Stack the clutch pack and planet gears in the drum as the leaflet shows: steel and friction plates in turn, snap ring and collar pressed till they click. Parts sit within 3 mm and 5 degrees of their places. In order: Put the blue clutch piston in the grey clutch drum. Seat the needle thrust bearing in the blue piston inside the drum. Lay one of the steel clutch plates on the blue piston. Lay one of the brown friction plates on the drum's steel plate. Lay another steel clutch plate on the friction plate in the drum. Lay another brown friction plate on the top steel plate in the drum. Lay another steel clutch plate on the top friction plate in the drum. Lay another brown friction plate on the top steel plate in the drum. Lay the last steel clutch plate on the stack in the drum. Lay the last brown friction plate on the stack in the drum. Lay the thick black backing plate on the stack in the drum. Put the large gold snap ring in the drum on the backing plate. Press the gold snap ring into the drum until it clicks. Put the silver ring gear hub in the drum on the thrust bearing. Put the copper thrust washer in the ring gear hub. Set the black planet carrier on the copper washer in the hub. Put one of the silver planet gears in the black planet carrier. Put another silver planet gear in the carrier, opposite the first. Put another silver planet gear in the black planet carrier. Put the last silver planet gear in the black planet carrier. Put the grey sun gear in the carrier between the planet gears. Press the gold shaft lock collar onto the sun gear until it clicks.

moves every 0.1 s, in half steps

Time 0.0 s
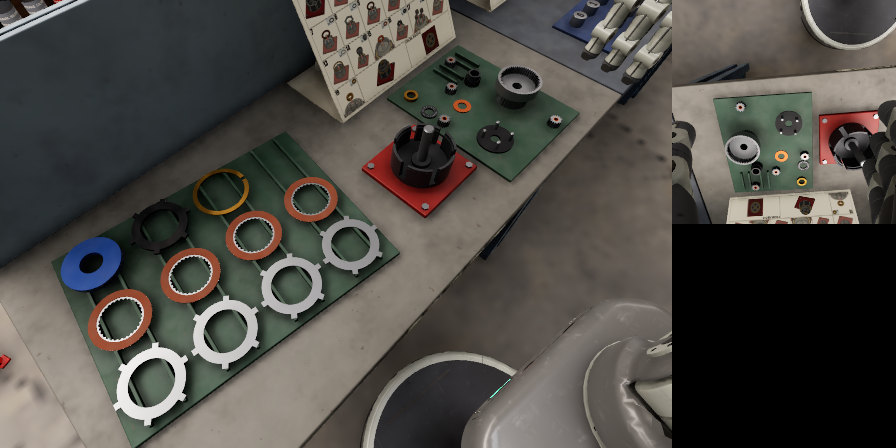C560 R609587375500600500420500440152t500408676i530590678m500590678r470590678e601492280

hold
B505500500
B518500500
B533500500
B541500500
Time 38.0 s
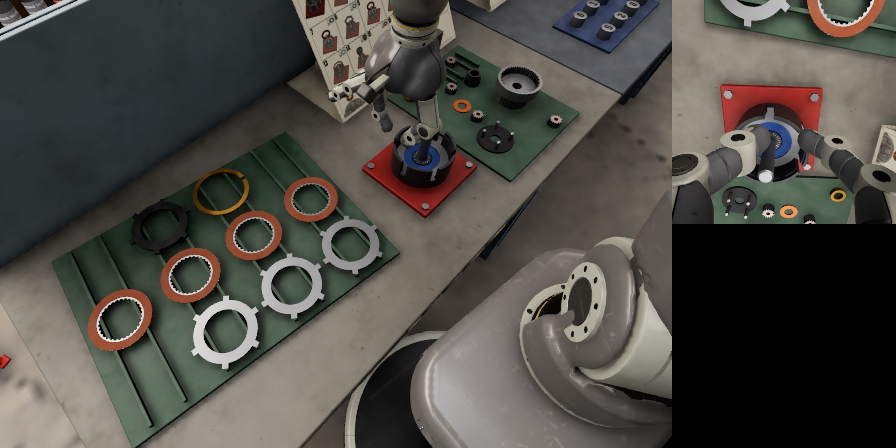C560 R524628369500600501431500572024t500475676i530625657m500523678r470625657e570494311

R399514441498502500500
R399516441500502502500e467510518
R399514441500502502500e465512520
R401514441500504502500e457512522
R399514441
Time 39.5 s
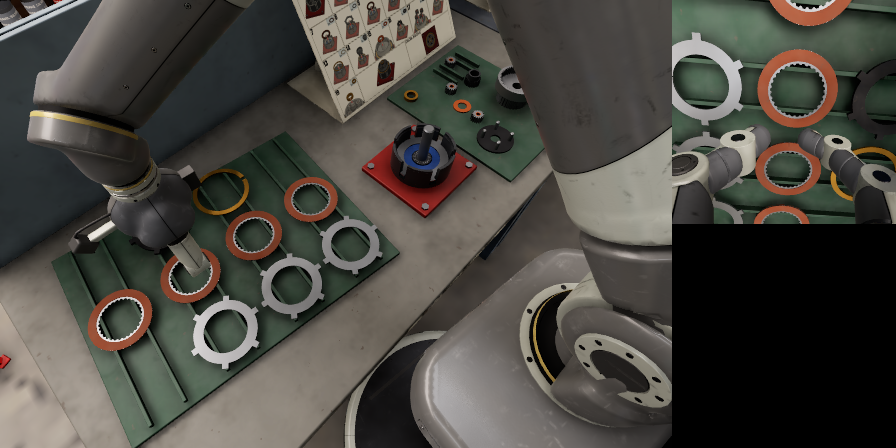C560 R440641318501600500437501578024t500475676i530625657m500523678r470625657e519513320

R401516441502502502500
R401518441502502502500e427552480
R407528443500502502500
R418536452500502502500t500504500m500496500
R444538467t500504499i500499501m500495499r500499500
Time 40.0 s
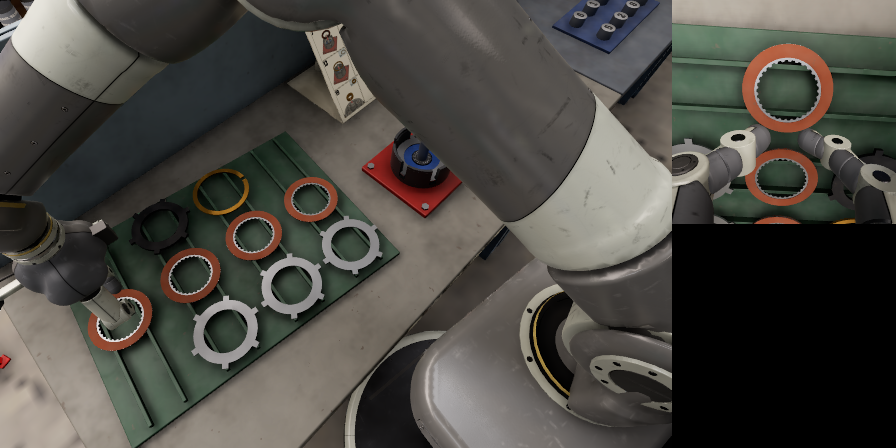C560 R414648303501600500439501579023t500476676i530625657m500522678r470625657e498529313

R469534482t500513496i500495504m500482494r500497503
R490520495500502504500t500504499i500499500m500496499r500500499
Rt500510496i500497503m500487495r500496503
R500498500500500502500t500496502i500503497m500508504r500501499
Rt500495502m500507503r500503497
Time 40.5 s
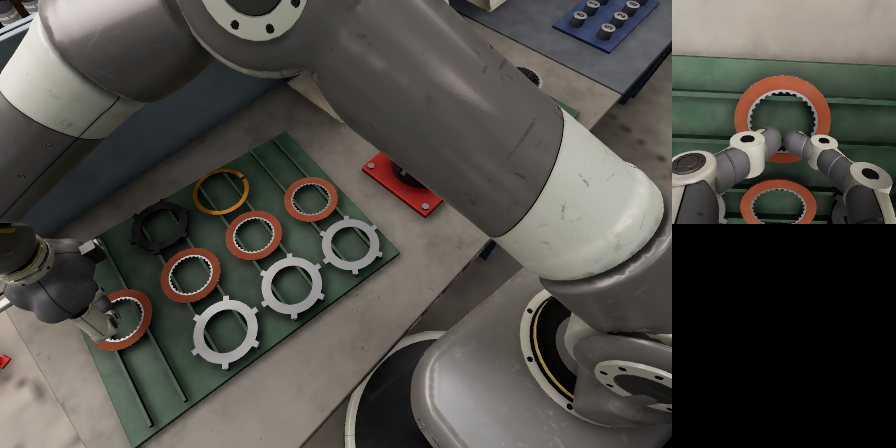C560 R410653300500600500440500580001t500485673i530623659m500509674r470619662e494534312

Rr500507494
Ri500505496
Ri500505496
hold
hold
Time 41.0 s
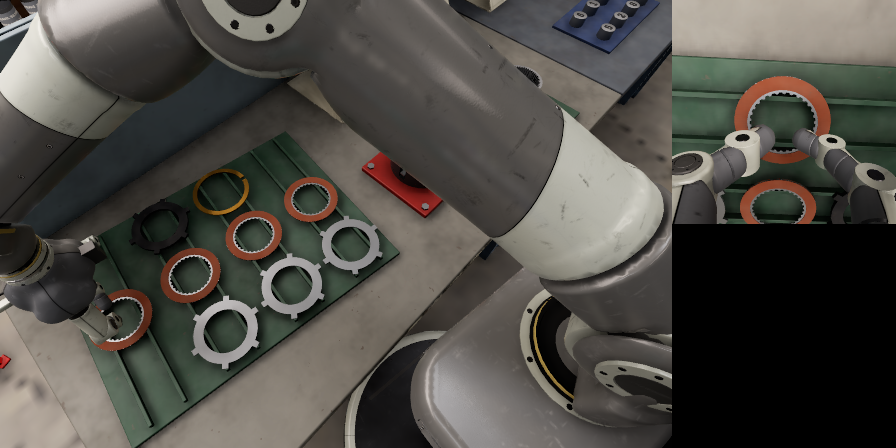C560 R410653300500600500439500580015t500480676i530623658m500518678r470624657e494533312

R502516502
R502532502
R500536502
R500528500t500496500m500504500
R500516500t500487500m500513500
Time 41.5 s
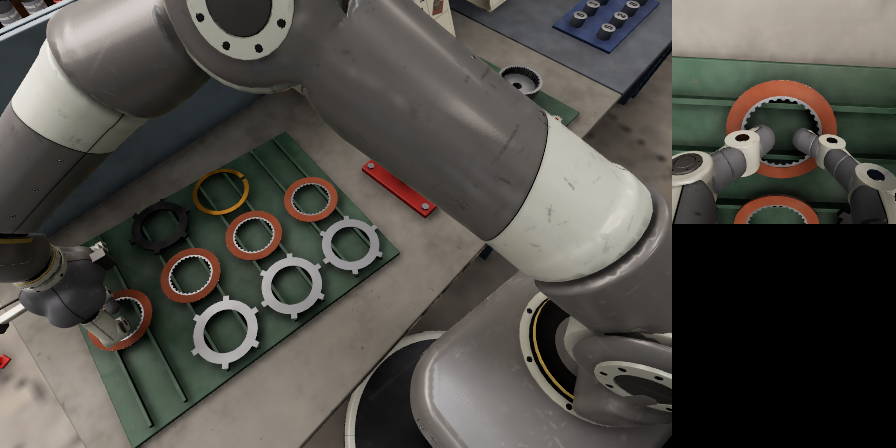C560 R410660300500600500439500580017t500479676i530625657m500519678r470625657e492537312

R500504502
R500500504
Rt500492500m500510501
R500502502t500491501m500511502
Rt500491501m500513503
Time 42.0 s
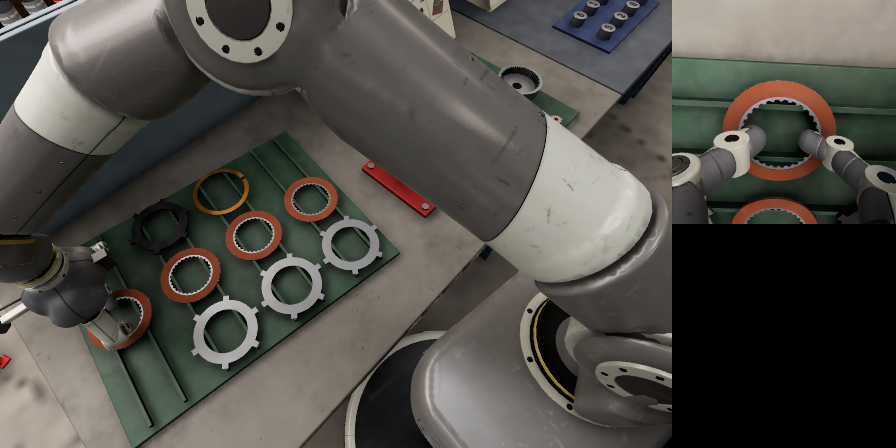C560 R409660301500600500439499580029t500471675i530625657m500523676r470625657e492537312

R500502502t500490502m500515504
R498502502t500489502m500516504
R500500502m500518504
R500496502t500488502m500520504
R500490502t500487502m500521504
R500486500t500486502m500523504
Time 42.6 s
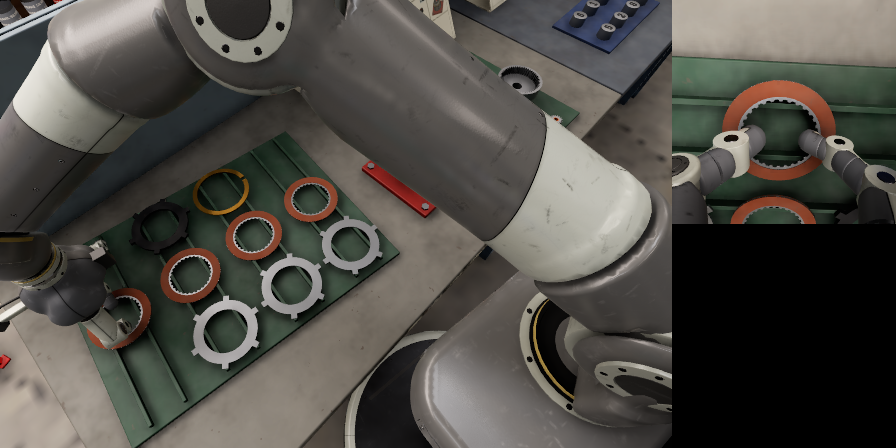C560 R409659301500600500439500580029t500471674i530625657m500523676r470625657e492537312

R500484500t500485503m500524505
R500486500t500484503m500526504
R500492500t500483503m500527504
Rt500482503m500529504
Rt500480503m500530504
Rt500479504m500532504
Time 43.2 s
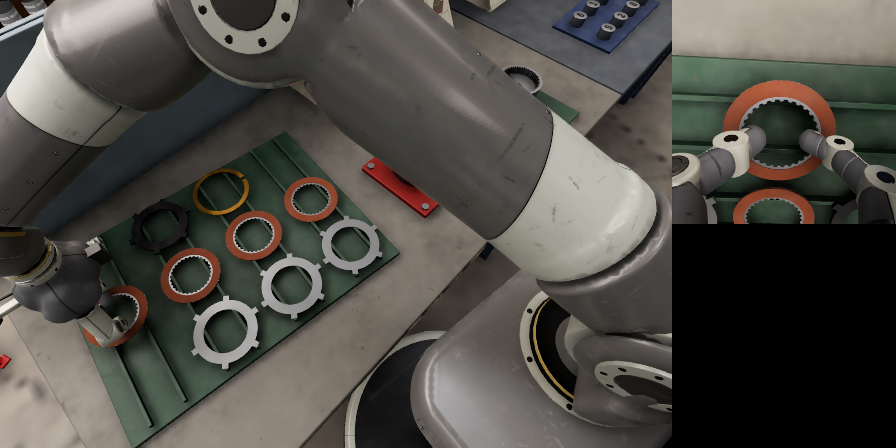C560 R409656301500600500439500580029t500472674i530625657m500524676r470625657e493536312

R502496502t500478504m500533504
R516484509t500477504m500535504
R533472518t500476504m500537504
R562466535m500538504e551454527
R585468551t500475503m500540503e568444536
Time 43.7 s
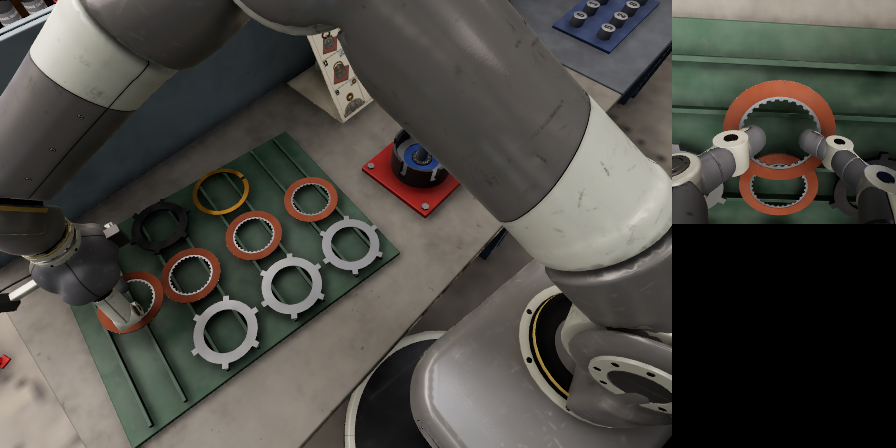C560 R419651307499600500439499580029t500472675i530625657m500524676r470625657e500529315

R597472559500502500500t500474503m500541503
R601474559t500473503m500543503
R603478560498502498500t500472503m500544503
R603480562m500546503
R603480564500502498500t500471503m500547502
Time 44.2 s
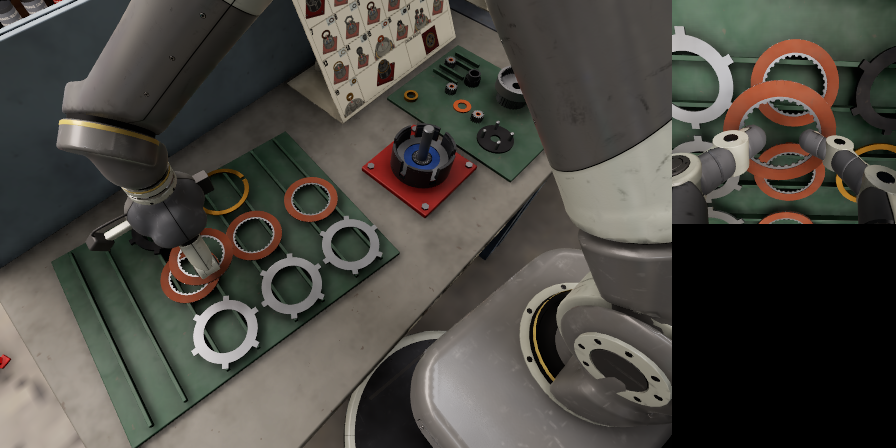C560 R444645322499600500441499580029t500472675i530625657m500524677r470625657e521513321

R603478560500504498500m500549502e580460508
R603478560t500470503m500550502
R603480562t500469502m500551501
R603480562500502498500m500553501
R603478562t500468502
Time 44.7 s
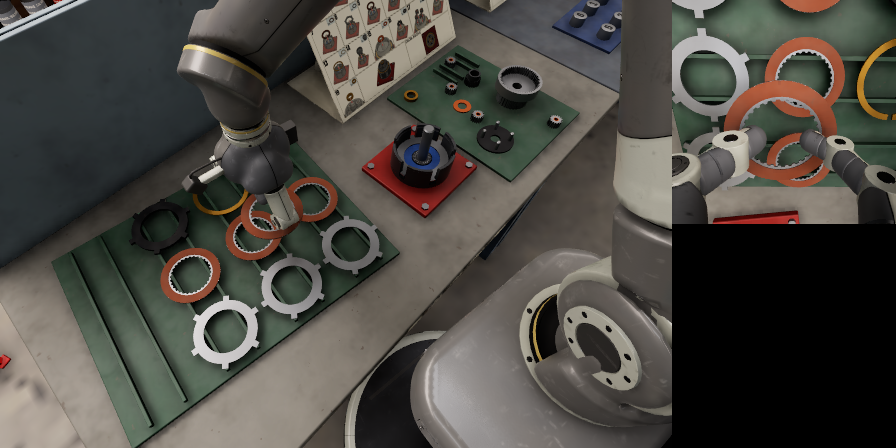C560 R473639339499600501442499582029t500472674i530625657m500524677r470625657e543502321

R603478560498502498500t500467503m500554500
R603480560498502498500t500466503e565480485
R601480561500502498500e559482483
R603480562500502498500t500465503e553484479
R603480560500504498500t500464503e547486479
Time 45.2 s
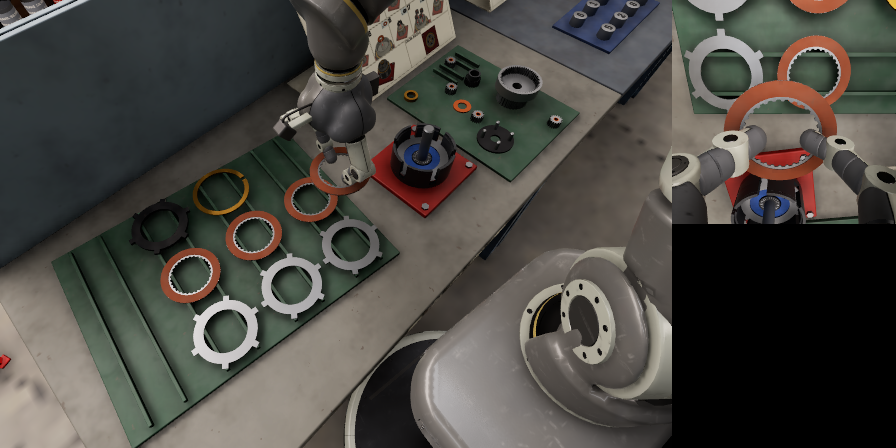C560 R505633358499600500444499583029t500472674i530625657m500525677r470625657e561496315

R601480561
R603480562t500463503
R603482560500502498500
R601486559t500462503
R597496557500502498500
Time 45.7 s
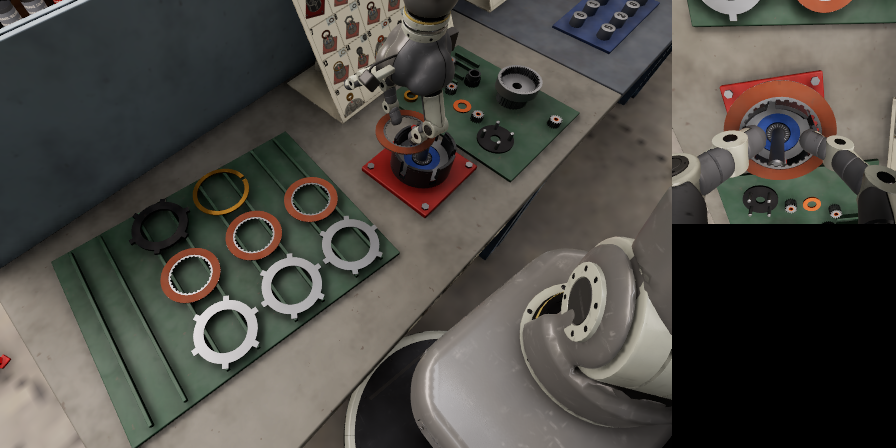C560 R533628375499600500445499584029t500472674i530625657m500524677r470625657e571494311

R576514544t500461502
R550530531500502498500
R523546515t500460502
R506556504e512522543
R500554498t500460502e508522540
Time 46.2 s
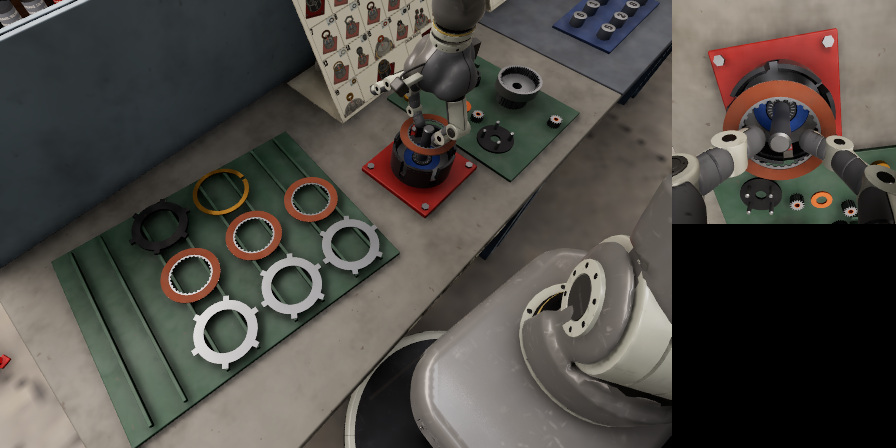C560 R543640381500600500446500584029t500471674i530625657m500524676r470625657e577499320

R498544498e500516530
R498524498e497508516
Re498502504
R500500500t500460502
hold
